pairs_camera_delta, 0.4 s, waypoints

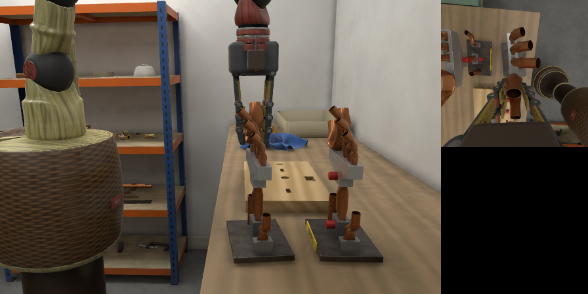R 66 -26 731, 2 98 21, -100 3 -6, 31. Camera 345, -2 -98 -22

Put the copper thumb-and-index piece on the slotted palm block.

position x=+1 y=+9 z=+2 grip=-30
